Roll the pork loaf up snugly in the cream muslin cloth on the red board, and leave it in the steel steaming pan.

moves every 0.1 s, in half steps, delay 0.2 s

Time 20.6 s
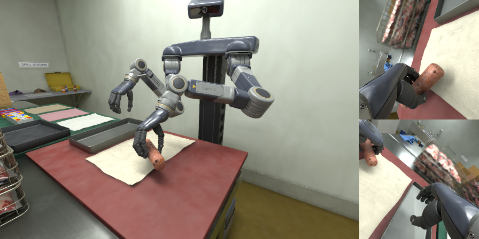C518 R435547435495599491450489414046t515516624i521577625m504578625r488578622l473580609e493556481 L478565369514594470591499542033t516477624i521430626m504429625r488429621l473433609e572530399

R493516549496496502500 L486496548500466500500
R493516546496496502500 L487498549498466499500
R494514545496496502500e501516527 L486498551498466499500
R496514539497496503500e502514523 L485500555500466500500
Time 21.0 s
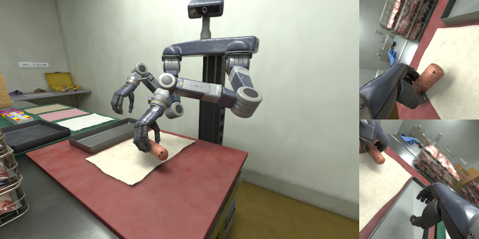C518 R433551445494599487453486413046t515516624i521577625m504578625r488578622l473580609e492561489 L475564379521594475577500564033t516478624i521431625m504429625r488430622l473433609e563530400

R496512533e499512523 L484502560500468500500
R497508526499498502500e499510520 L483508564500476500500
R498506522497498500500 L483510567500486500500
R499506520497498500500 L487510557501494498500
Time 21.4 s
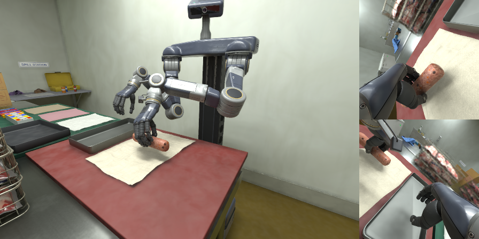C518 R432553453492599485455483412046t515516624i521577625m504578625r488578622l473580609e492565495 L471565391527594480559500581033t516478624i521431625m504429625r488430622l473433609e550531403

R500504516 L491506542
R501502508 L496504523
L501500508
hold
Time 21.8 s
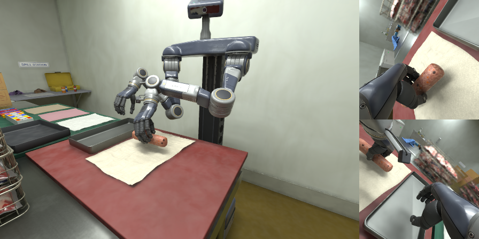C518 R431555456492598484456482412046t515516624i521577625m504578625r488578622l473580609e492566499 L469568402528594482555499583033t516478624i521431625m504429625r488430622l473433609e543532408

hold
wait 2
R503498503 L503496500
hold
R503498503 Lt499490499m501503499r500502499
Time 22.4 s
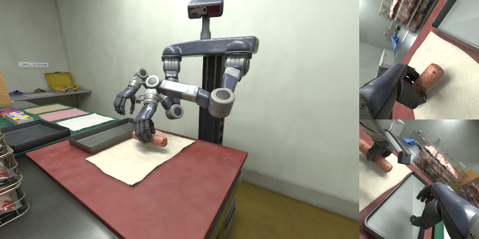C518 R431555456492598484456482412046t515516624i521577625m504578625r488578622l473580609e492567499 L469568402528594482556499583033t516478624i521431625m504429625r488430622l473433609e542533408

L502498501
hold
L500498503
L495504506499500502500
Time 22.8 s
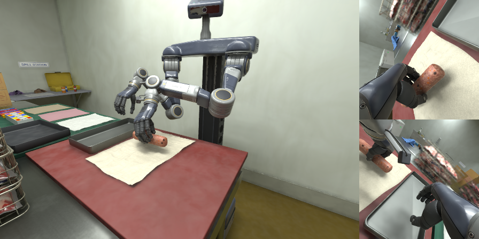C518 R431555456492598484456482412046t515516624i521577625m504578625r488578622l473580609e492567499 L469568402528594482556499583033t516478625i521431625m505430625r488430621l473433609e543533408

L491512511
L494518510497500500500
L499522504e499502502
L502522501
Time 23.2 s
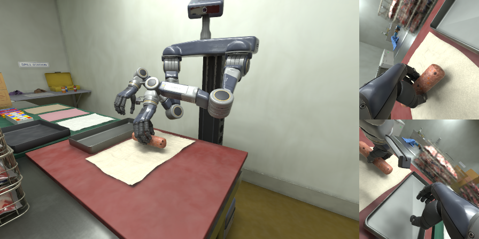C518 R431555456492598484456482412046t515516624i521577625m504578625r488578622l473580609e492567499 L467570403528594482556500583033t516478625i521431625m505430625r488430621l473433609e542533409

L503520500t499492498i500504499m500502499r500501500
L502512501t500497500i500501500m500501500r500501500
Lt500501500i500499500m500499500r500499500l500499500
Lt500502500i500498500m500498500r500498500l500497500
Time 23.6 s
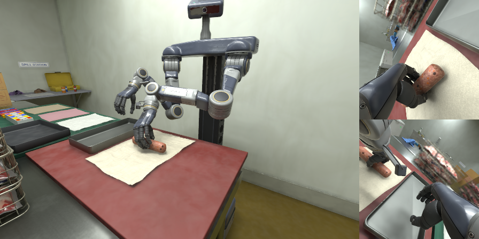C518 R431555456492598484456482412046t515516624i521577625m504578625r488578622l473580609e492567499 L467575403528594481556501583033t516478625i521431625m505430625r488430621l473433609e542534410

L502500501t500503500i500497500m500496500r500496500l500496500
R502500501 Lt500504500i500496500m500496500r500495500l500495500
Lt500510500i500487500m500489500r500488500l500484500
Lt500513499i500484500m500486500r500486500l500481499
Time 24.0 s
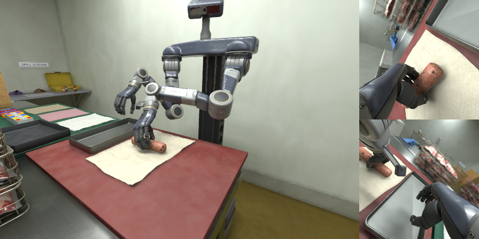C518 R431555456492598484456482412046t515516624i521577625m504578625r488578622l473580609e492567499 L467575403528594481555501583040t516482625i521427625m505426625r488427621l473430609e542535410

Li500488500r500489500
Lt499505500i500495500l500494499
hold
Lm499500500
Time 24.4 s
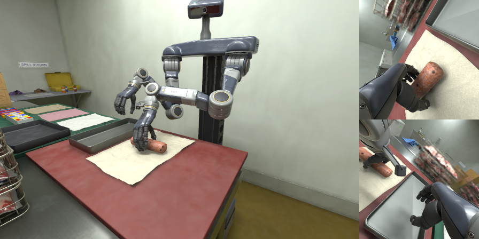C518 R431555457492598484456482412046t515516624i521577625m504578625r488578622l473580609e492567499 L467575403528594481556501583067t516494624i521412625m505412625r488412621l472410609e542535410

hold
Ll500501500
hold
Ll500501501
Ll501501501
R504500501 L502496501
R513502497 L502480501l500499500
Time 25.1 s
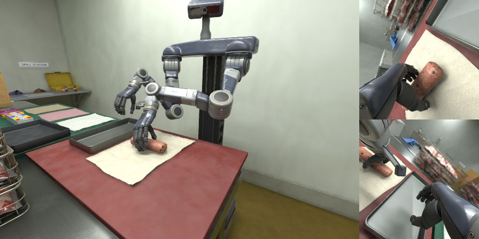C518 R431555457492598484456482412046t515516624i521577625m504578625r488578622l473580609e492567499 L467575403528594481556501583068t515495625i521411625m504412625r488411621l472410609e542535410

R525504492503500500500 L502458501502500501500
R539508488507500498500 L503440503
R547510484508500496500 L509434502502500501500t500497500i500504500m500504500r500504500l500504500
R555514481508500496500 L532448508506504508500t500490500i500512500m500511500r500511500l500511500
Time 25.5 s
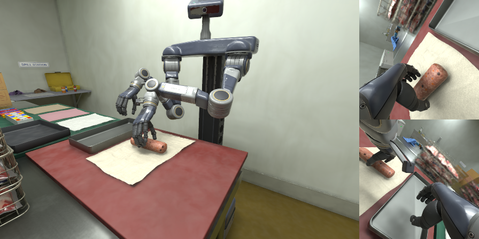C518 R435556455493599485456484412046t515516624i521577625m504578625r488578622l473580609e494567501 L467569403527594481555500583068t515495625i521411625m504412625r488411621l472410609e542533409

R562516479508500496500 L558470515510508513500t500490500m500505500r500505500l500505500e562514479
R565514478509500495500 L576490519514510517500t500497500i500505500m500505500r500505500l500504500e588530482
R563514477508500494500 L581502521516512518500t500498500i500502500m500503500r500503500l500502500
R560518477507500495500 L581506521516512518500t500500499m500501500
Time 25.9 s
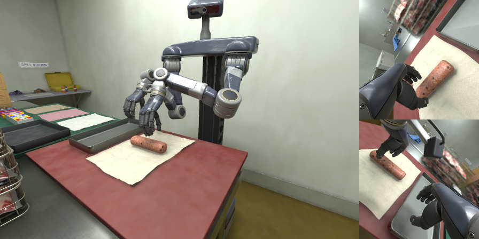C518 R447559451495600492456491411046t515516624i521577625m504578625r488578622l473580609e497569508 L475560406520597485559500581050t515486625i521422625m504419625r488419622l472418609e548533406

R555520481508498496500 L580508523516512518500t500494499i500504500m500501500
R544520485507498498500 L572512523513510516500t500499500i500501500
R534520487504500498500 L561518520509506510500t500495500i500502500m500503500e590536533
R526524491 L550524515508504506500t500501500i500498500m500501500
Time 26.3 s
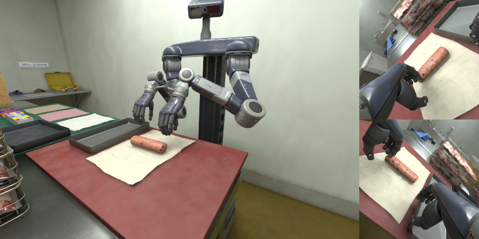C518 R458562447499600497456497410046t515516624i521577625m504578625r488578622l473580609e498570512 L490562410506600495565500576047t515485624i521424625m504421625r488422622l473420609e571543407

R519530493501500498500 L541530513505504504500t500501500
R514532493 L534534513
R509532495 L529536512
R508528496 L525532511
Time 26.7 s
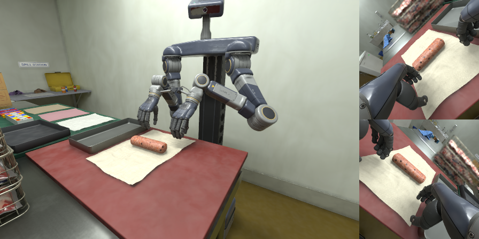C518 R465569444500600500456500410046t515516624i521577625m504578625r488578622l473580609e497571518 L502568414499600500569500573045t515483624i521423625m504423625r488422622l473420609e588550415

R506520499 L522524508
R504510501 L513514506
hold
hold
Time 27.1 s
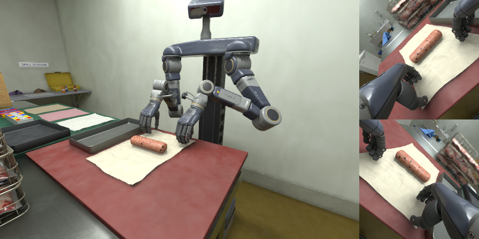C518 R466574443500600500456500410046t515516624i521577625m504578625r488578622l473580609e494572524 L508574415500600500569500573046t515484624i521423625m504423625r488422622l473420609e597554423

hold
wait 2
R499498502
hold
hold
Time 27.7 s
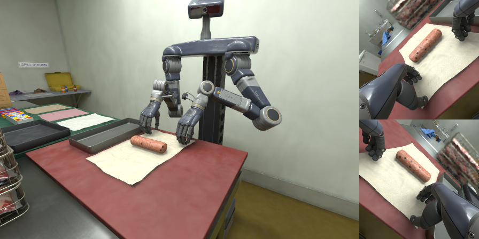C518 R466575443500600500456500410046t515516624i521577625m504578625r488578622l473580609e494572524 L508575415500600500568500573046t515484624i521423625m504423625r488422622l473420609e598554423

hold
R500504503 L502502501
R503514503 L503510503
R503520503501500498500 L503516503
R500520503 L500516503
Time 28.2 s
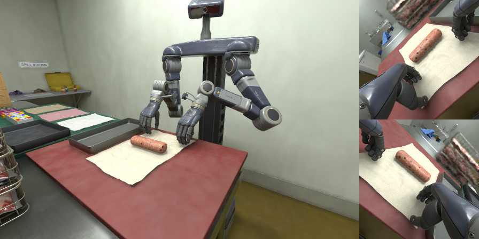C518 R466575443500600500456500410046t515516624i521577625m504578625r488578622l473580609e494572525 L508575415500600500568500573046t515484624i521423625m504423625r488422622l473420609e598554423

R500518503 L500514503
R500516503
R499512502 L499508502
R499510502 L499506502
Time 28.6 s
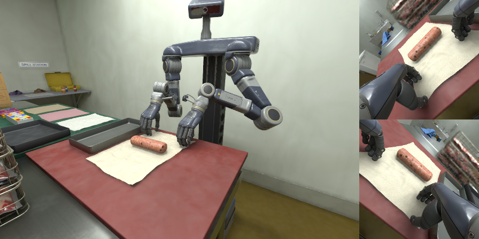C518 R466577443500600499456499410046t515516624i521577625m504578625r488578622l473580609e492572527 L508577415499600500568501573045t515483624i521423625m504423625r488422622l473420609e600554425

R499508502t500505500i500495500m500495500r500495500l500496500 Lt501496500i500505500m500504500r500505500l500505500
R499506502t500505500 L498504499m500504500
R497506500i500495500m500495500r500495500l500496500 Li500505500m500504500r500505500l500505500
R497504500t500504500i500495500m500495500r500495500l500496500 L498504499t500496500i500505500m500504500r500505500l500505500
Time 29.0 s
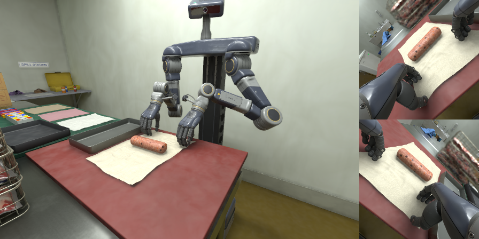C518 R466577443500600500456500410045t515516624i521576625m504576625r488577622l473579609e493572526 L508577415499600500568500573044t514483624i521423625m504424625r488423622l473422609e599554425

Rt500504500i500495500m500495500r500495500l500496500 Lt500496500i500505500m500504500r500505500l500505500
R499506502500502500500t500504500i500495500m500495500r500495500l500496500 L499504502498500499500i500505500m500504500r500505500l500505500
R499506502t500504500i500495500m500495500r500495500l500495500 L499504502t500496500i500505500m500504500r500505500l500505500
R499506502t500504500i500495500m500495500r500495500l500495500 L499504502t500496500i500506500m500504500r500505500l500505500
